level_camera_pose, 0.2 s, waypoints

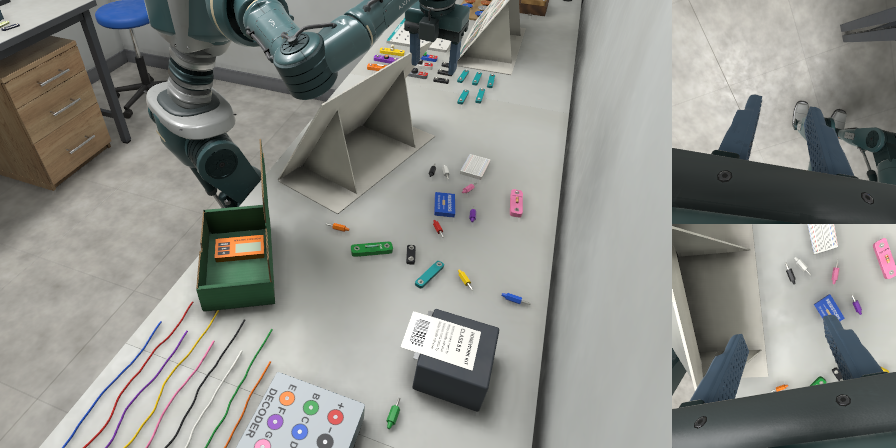R 198 446 964, 11 98 19, 86 0 -51, 69. L -261 609 1685, 12 99 9, 59 1 -81, 40. Base. Camera 1558, 0 68 73, 100 0 0
R550612491511598519586500449069 L435652671512599509559501419040 B500500500

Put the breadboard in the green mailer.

R561623494511598519586500449083
